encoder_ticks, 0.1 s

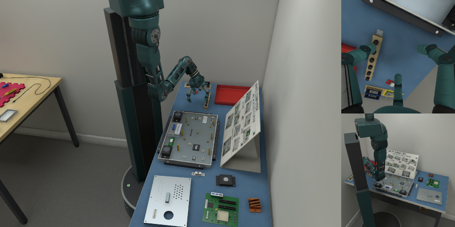R joints -112 2 109 -38 -96 -116, 20 324 77, 0 0 -100, -78 -62 0, 90, tips 0 -58 153, 45 26 153, -44 25 153. Torso joints 751. Base. Camera 1159 -485 1043, -69 38 -62, 51 86 -5
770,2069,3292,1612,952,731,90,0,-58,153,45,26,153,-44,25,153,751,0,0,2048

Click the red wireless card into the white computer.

777,2172,3156,1593,925,819,72,0,-50,153,35,20,147,-34,19,146,751,0,0,2048
